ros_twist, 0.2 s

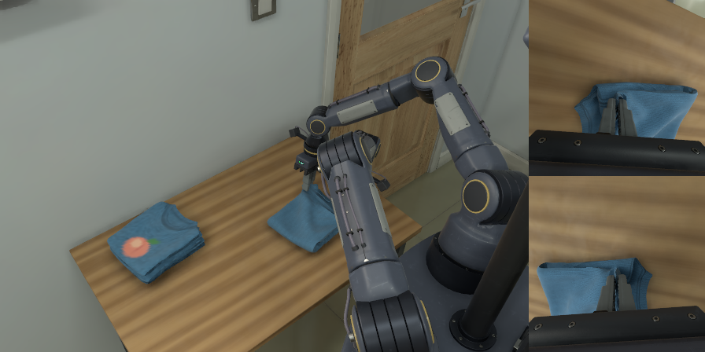R 562 -215 54, 0 20 -98, -1 -98 -20, 5. L 425 -204 54, 6 20 -98, 0 98 20, 4. Base. Camera -76 630 1105, 50 -52 -69, -73 -68 -2

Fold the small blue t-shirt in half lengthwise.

right_twist: {linear: {x: -0.001, y: 0.003, z: 0.000}, angular: {x: 0.00, y: 0.00, z: 0.00}}
right_gripper: {position: 0.004}
left_twist: {linear: {x: 0.000, y: 0.008, z: 0.005}, angular: {x: 0.00, y: 0.00, z: 0.00}}
left_gripper: {position: 0.004}
cmd_vel: {linear: {x: 0.000, y: 0.000}, angular: {z: 0.00}}
